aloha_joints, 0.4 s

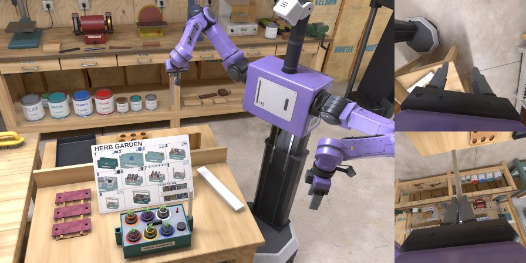R joints 169 44 22 113 1 -159 -143, 357 -410 466, -33 -62 -71, 88 -47 0, 13. L joints 143 81 45 114 -42 -115 10, 427 385 315, 0 0 -100, 85 53 0, 54. Torso joints 840. Base. Camera 1289 636 1152, -59 -55 -59, -71 71 4
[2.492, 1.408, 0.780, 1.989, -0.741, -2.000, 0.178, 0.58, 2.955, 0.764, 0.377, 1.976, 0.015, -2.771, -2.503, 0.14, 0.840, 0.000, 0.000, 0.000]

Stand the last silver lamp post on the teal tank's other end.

[2.516, 1.443, 0.782, 2.021, -0.735, -2.037, 0.208, 0.58, 2.997, 0.767, 0.357, 2.006, 0.024, -2.773, -2.498, 0.06, 0.840, 0.060, 0.001, 0.043]
